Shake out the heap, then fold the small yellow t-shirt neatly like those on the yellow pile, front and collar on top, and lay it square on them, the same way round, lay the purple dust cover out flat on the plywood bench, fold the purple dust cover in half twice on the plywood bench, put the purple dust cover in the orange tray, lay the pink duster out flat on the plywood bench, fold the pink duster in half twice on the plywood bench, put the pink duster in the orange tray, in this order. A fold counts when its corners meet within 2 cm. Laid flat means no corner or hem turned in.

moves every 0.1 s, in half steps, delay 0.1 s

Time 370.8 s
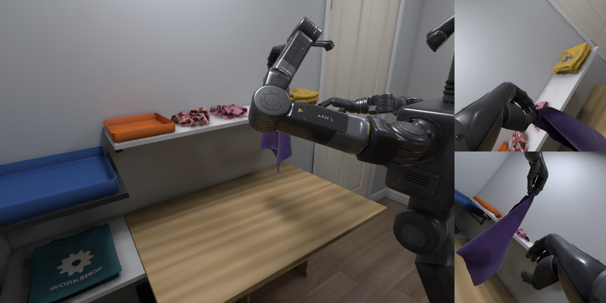C520 R597570512438572532436431533026t515526624i521567626m504568626r487568621l472570609e704568537 L551522506474587543504546411000t515458623i521443625m504446625r488449622l472447609e526538412

hold
hold
hold
hold
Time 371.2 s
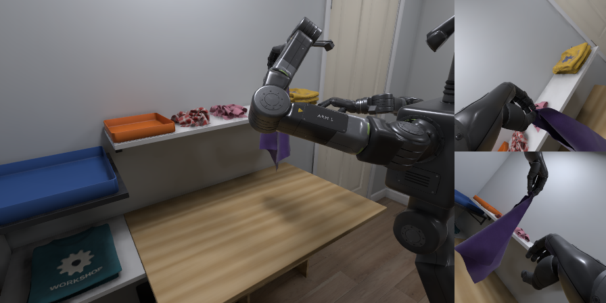C520 R597570512438572532436431533026t515526624i521567626m504568626r487568621l472570609e704568537 L551522506474587543504546411000t515458623i521443625m504446625r488449622l472447609e526538412

hold
hold
hold
hold
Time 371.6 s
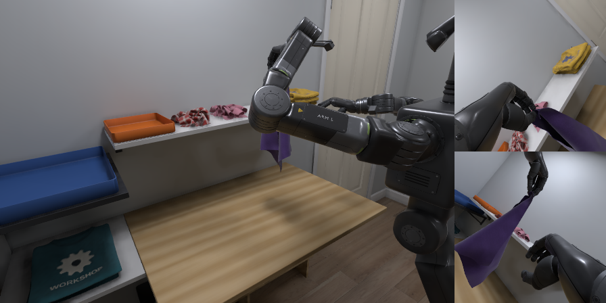C520 R597570512438572532436431533026t515526624i521567626m504568626r487568621l472570609e704568537 L551522506474587543504546411000t515458623i521443625m504446625r488449622l472447609e526538412

hold
hold
hold
hold
